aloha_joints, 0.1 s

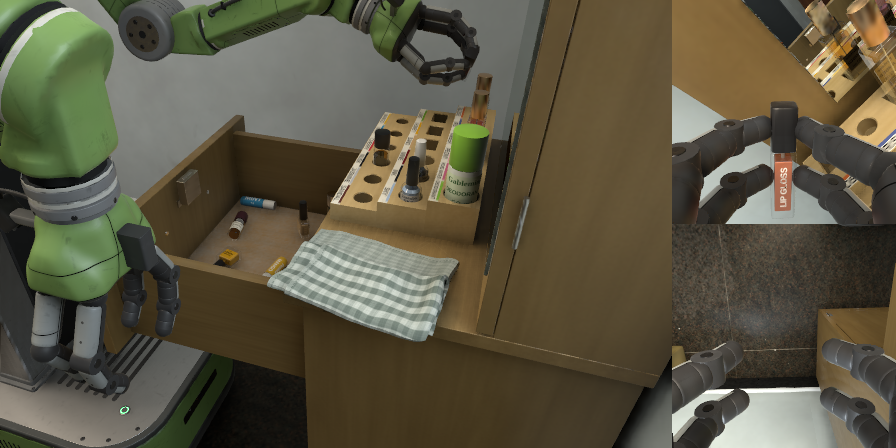R joints 24 -15 67 61 119 149 5, 451 -362 207, 0 0 -100, 0 100 0, 50, tips 18 -33 147, 18 33 147, -18 33 147, -18 -33 147. L joints 5 -16 40 88 29 -49 41, 668 202 309, 94 -10 -32, -30 -67 -68, 11, tips 19 13 146, 18 -14 146, -18 -14 146, -18 14 146. Torso joints 610. Base. Camera 725 -613 564, -24 78 -57, 95 30 1
[0.088, -0.282, 0.702, 1.530, 0.505, -0.850, 0.716, 0.09, 0.019, 0.013, 0.146, 0.018, -0.014, 0.146, -0.018, -0.014, 0.146, -0.018, 0.014, 0.146, 0.417, -0.265, 1.166, 1.071, 2.078, 2.597, 0.091, 0.40, 0.018, -0.033, 0.147, 0.018, 0.033, 0.147, -0.018, 0.033, 0.147, -0.018, -0.033, 0.147, 0.610, 0.000, 0.000, 0.000]

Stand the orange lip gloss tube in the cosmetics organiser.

[0.104, -0.263, 0.650, 1.488, 0.555, -0.642, 0.827, 0.00, 0.018, 0.002, 0.141, 0.018, 0.001, 0.139, -0.018, 0.001, 0.140, -0.018, -0.002, 0.140, 0.417, -0.265, 1.166, 1.071, 2.077, 2.597, 0.091, 0.40, 0.018, -0.034, 0.146, 0.018, 0.033, 0.147, -0.018, 0.033, 0.147, -0.018, -0.033, 0.147, 0.610, 0.000, 0.000, 0.000]
